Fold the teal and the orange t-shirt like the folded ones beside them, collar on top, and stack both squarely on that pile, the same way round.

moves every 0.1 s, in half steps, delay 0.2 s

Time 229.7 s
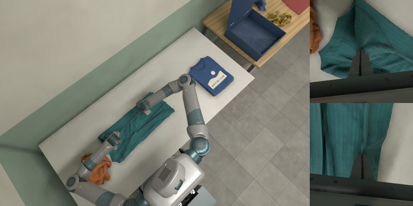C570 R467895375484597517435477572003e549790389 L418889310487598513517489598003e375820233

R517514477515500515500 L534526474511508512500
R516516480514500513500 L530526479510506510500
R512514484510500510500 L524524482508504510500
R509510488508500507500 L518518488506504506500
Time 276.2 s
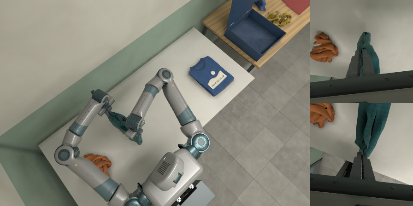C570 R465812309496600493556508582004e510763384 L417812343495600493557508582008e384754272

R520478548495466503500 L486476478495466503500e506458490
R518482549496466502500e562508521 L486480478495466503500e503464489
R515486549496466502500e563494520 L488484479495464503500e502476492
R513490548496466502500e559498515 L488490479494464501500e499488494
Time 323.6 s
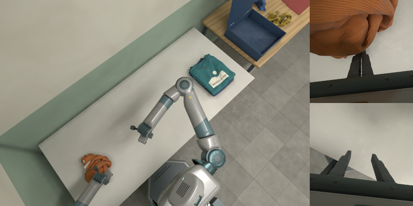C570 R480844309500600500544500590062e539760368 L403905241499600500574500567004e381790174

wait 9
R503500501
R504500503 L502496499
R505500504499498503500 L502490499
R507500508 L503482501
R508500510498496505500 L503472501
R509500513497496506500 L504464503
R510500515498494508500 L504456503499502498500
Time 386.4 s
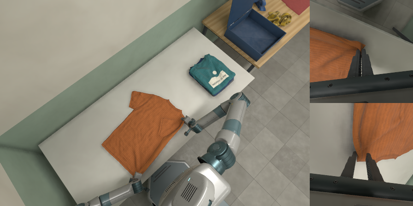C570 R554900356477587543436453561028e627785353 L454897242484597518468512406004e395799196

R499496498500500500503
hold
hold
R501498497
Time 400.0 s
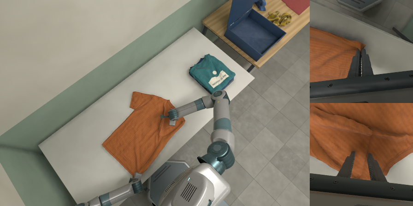C570 R530902356502599511513489599038e601793360 L454896242484597518468512406004e395799196

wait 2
R502502499
R502506499
R502508499
hold
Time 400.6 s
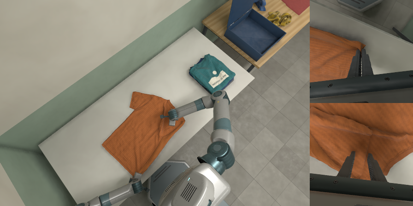C570 R530902356502599511513489599038e601793360 L454896242484597518468512406004e395799196

hold
R499500498
R499502498
hold
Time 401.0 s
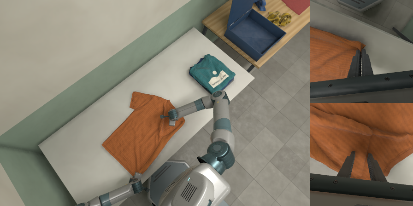C570 R530903356502599511513489599038e601793360 L454896242484597518468512406004e395799196

hold
R501500497
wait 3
R502500499
hold
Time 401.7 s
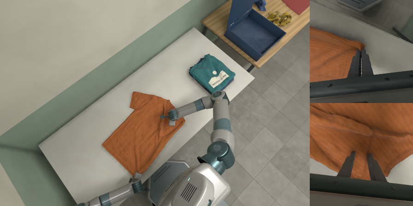C570 R530904356502599511513489599038e601794360 L454896242484597518468512406004e395799196

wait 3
R501500497500500500494
R500500496
R499500494500500500494
R500500491500500500493
R500500491502500499493
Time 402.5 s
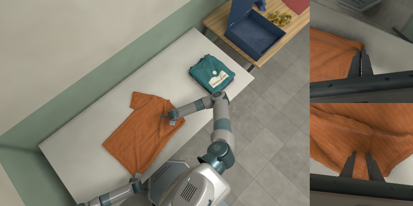C570 R530904356502599510513489599032e601794360 L454896242484597518468512406004e395799196

R500502491
R500500491500500500497
R500500491
R501502493501500502494
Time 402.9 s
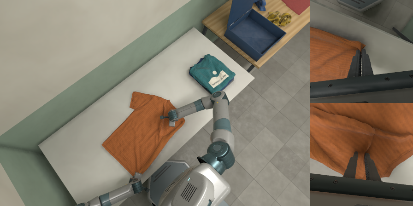C570 R529904355502599511513489598021e600794360 L454896242484597518468512406004e395799196

R501502493
R500500491500500500494
R499502489500500500494
R498502488
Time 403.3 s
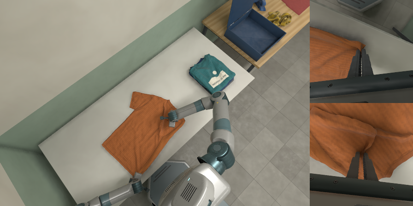C570 R529904354502599511513489599012e601795360 L454896242484597518468512406004e395799196

hold
R501500493
hold
hold
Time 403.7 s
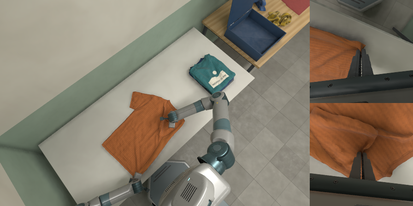C570 R529904353502599511513489598004e600795359 L454896242484597518468512406004e395799196

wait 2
R501496497 L501496497
R502492499 L499494498499500498500
R500488500 L499492498
R498482501 L498490501
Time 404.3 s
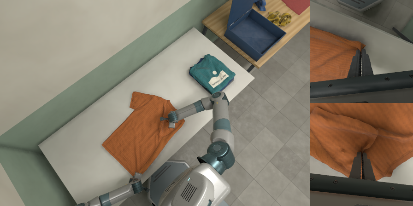C570 R529904352502599511513489598004e600795359 L454896242484597518468512406004e395799196

R496478502 L498488501499500498500
R495472503 L495486503497498499500
R494470506 L494486506496498497500
R490470508 L492488507
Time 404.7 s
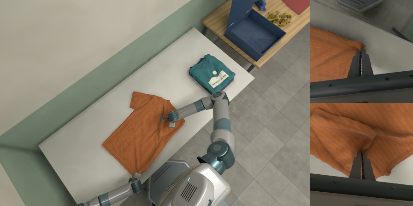C570 R529902352502599511513489599004e601794360 L454895242485597517468512406004e394798195

R487472509 L490488510498500496500
R484474513 L484490513498498496500
R481476515 L480490518495498496500
R477478520 L476492522495496496500
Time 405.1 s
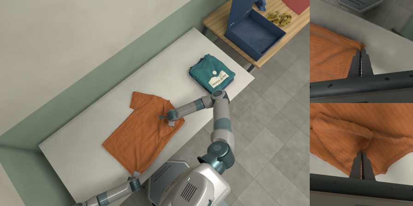C570 R527897354502599511513489599004e601792361 L453893244486598516469511406004e393796196

R473480522 L474492528495496496500
R471482523 L471494530496496497500
R471486523 L473496529495496496500
R473492522 L474498528
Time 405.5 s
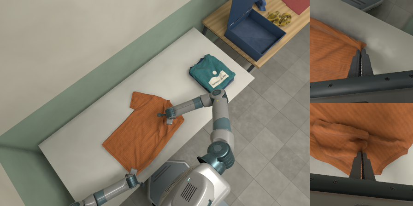C570 R523894357502599511513489599004e599791362 L449892248488598513471509405004e391792198

R476498522 L474504528498496496500
R476506522 L477510529498496496500
R476512522 L479518528498496496500
R475518521 L481524527498496496500
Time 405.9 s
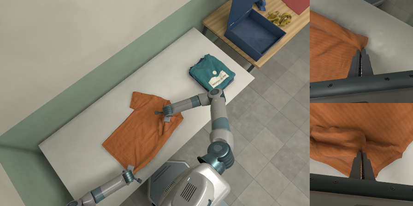C570 R519893361502599511513489599004e595791363 L445892252490599511472508404004e390789200

R478520519 L483528523498496496500
R484522513 L486528519496496497500
R490520508 L488526516496498497500
R495518503 L490524510496498497500
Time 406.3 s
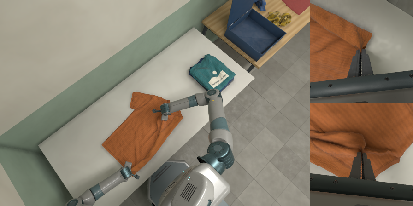C570 R515896365502599510513489599004e591793363 L441896257492599509475507403004e390788202

R498516501 L492522507498498496500
R499514498e487504501 L495518503
R499512498 L498514501499496498500
R499508498 L500510500
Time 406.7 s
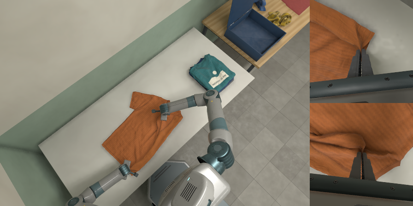C570 R514899366502599511513489599004e589794362 L439900259494600507476505403004e391789204

L500506500
R502502499
hold
hold
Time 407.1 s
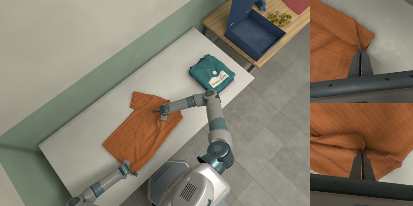C570 R513901366502599511513489599004e588795362 L439902259494600507478505403004e391790204

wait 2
R507498496 L501502490
R514498492 L504504482
R518500492 L505506477
R520500491 L506506474
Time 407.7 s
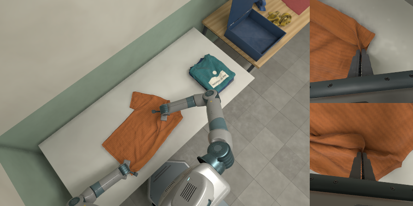C570 R514901366502599511513489599004e588795362 L439903259494600507478505403004e391790204

hold
R509498495500500500512 L502504487500500500514
hold
L501500497
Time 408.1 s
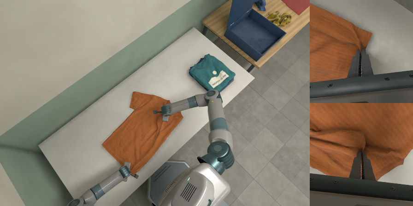C570 R517901365502599511513489598004e590794362 L440904256494600507478505403004e391791202

hold
R501498497500500500514 L502498499500500500518
hold
R501498497500500500504 L501496497500500500512
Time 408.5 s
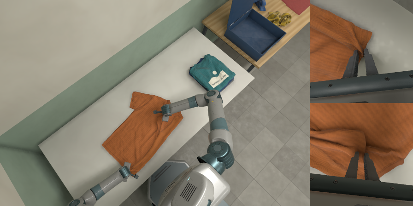C570 R517901365502599511513489599016e591794362 L440904255494600507478505403018e391792201

R501492497 L501492497
R501486497 L499488498e495488507
R500470500 L500474500
R500454500500500500504 L502456499
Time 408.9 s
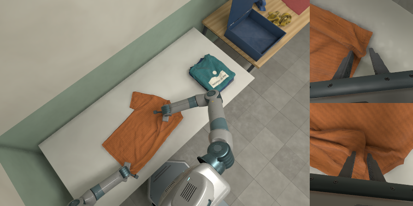C570 R517901364502599511513489599034e591794362 L440903255494600507478505403048e391791201

R500434500 L501432497
R501422497 L501416497500500500503
R501420497 L501414497
R502430499 L501424497
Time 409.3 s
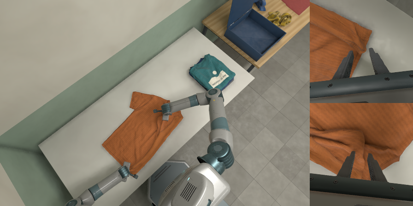C570 R517894364502599511513489599038e592791363 L440896255494600507478505403048e389788201

R501452497 L502448499
hold
hold
L501496497
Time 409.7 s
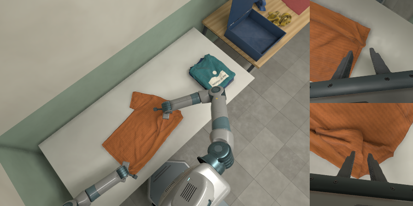C570 R517883364502599511513489599038e595787365 L440885255494600507478505403051e387781200

hold
hold
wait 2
B503499500
B511498500
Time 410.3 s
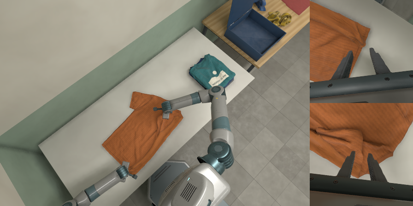C570 R517883364502599511513489599038e595786365 L440884255494600507478505403051e386780200

B522496500
B533494501
B541492501
B546492501
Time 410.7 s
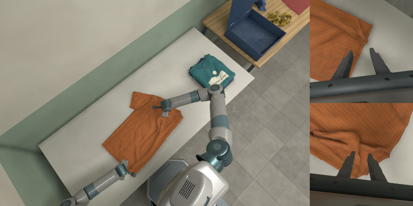C570 R514882369502599511513489598038e592786369 L436884260494600507478505403051e384780204

B547492501
B545492501
B540492500
B531494500
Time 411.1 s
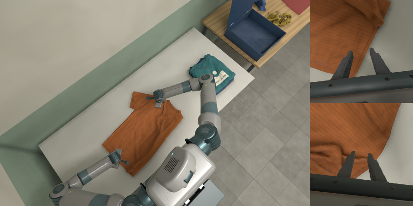C570 R503883386502599510513490599038e581786386 L426884276494600506478505403051e373780221

B521496500
B510498500
hold
hold
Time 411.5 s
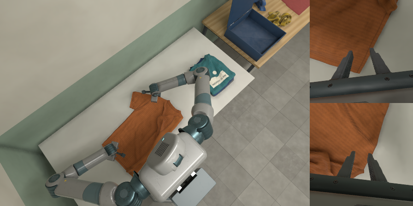C570 R495883399502599510513490599038e574786399 L418884289494600506478505403051e366780233

hold
hold
hold
hold
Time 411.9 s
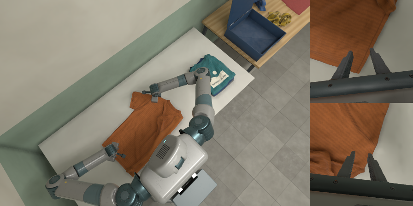C570 R496882397502599511513489599038e574786399 L419884288494600507478505403051e366780233

L502498499
hold
hold
hold
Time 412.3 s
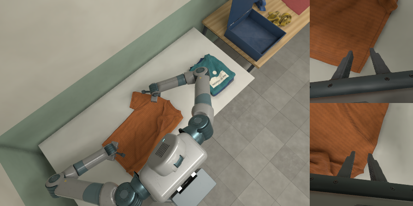C570 R495883398502599510513489599038e574786399 L418884289494600507478505403051e366780233

hold
R496498500500498500500 L498498501500498500500
R492494502500494500500 L496496502500494500500
R482490508500488500500 L489492504500488500500
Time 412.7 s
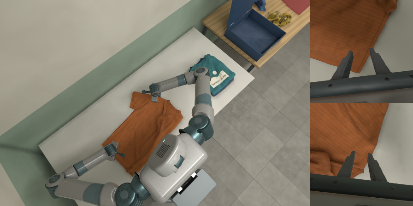C570 R495883398502599511513489599038e574786399 L419884289494600507478505403051e366780233

R472488511497482499500 L483488507499480498497
R459484516497474499500 L475482512499472498500
R446480523497466499503 L468480517500464496500
R438478528497460499500 L463476520500460496500
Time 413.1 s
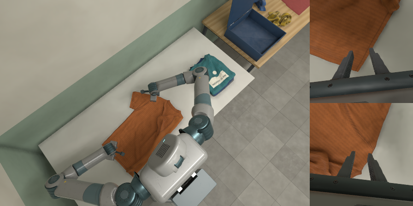C570 R492882400501600510506490599038e572786400 L417883290494600506486505401048e365780233

R434476530496458497500 L461476520500458496500
R431474529495456498500 L459474520498456496500
R431474529495456498500 L459474520498454496500
R431474529496456500500 L460472522498454496500
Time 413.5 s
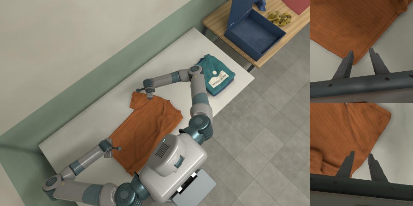C570 R484879404500600508487492599041e564784402 L412880293495600504505505400048e364777231

R431474529497456499500 L460472522499454498500
R431474529497456499500 L460474522499454498500
R431474529497456499503 L461474521500454496497
R432474531497456499500e428482501 L460474522500454496500
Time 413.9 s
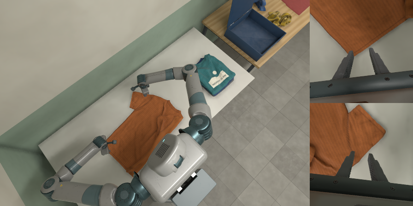C570 R471875409500600505460496592041e554782403 L404875297496600502533503406048e364775230

R432474531497456499500e422480500 L459474520500454496500
R434476530496456500500 L459474520498456496500
R436476529496460500500 L462476519498458496500
R445480524497464499500 L467478518499464498500
